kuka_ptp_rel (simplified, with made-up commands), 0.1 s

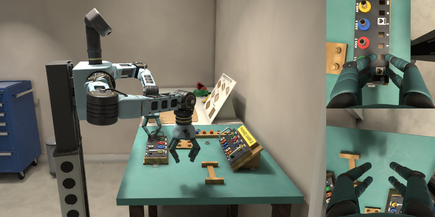R joints 104 93 -109 122 86 -86 -145, 364 -390 112, 0 0 -100, -99 11 0, 38, tips 18 -27 131, 19 27 131, -19 26 131, -19 -26 131. L joints 88 43 -109 130 -98 52 -105, 304 18 66, -8 -41 -91, -98 19 0, 15, tips 19 16 131, 19 -15 131, -19 -17 132, -19 16 131. Torso joints 725. Base. Camera 115 -1324 561, 18 95 -26, 98 -19 -3

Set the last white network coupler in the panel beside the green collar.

R: GRIP(37.8)
L: GRIP(15.3)
L: SET_middle({middle_x 0.0, middle_y 0.3, middle_z -0.9})
